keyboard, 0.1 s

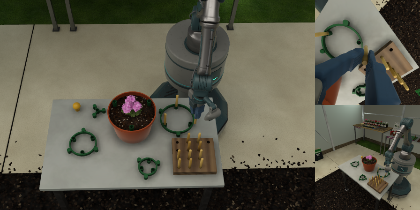R 213 1517 1022, 1 100 0, 52 -1 -85, 10. Base. Camera 1657, 1 82 58, 100 -2 0

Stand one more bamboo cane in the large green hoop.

> a4 f9 w5 x10
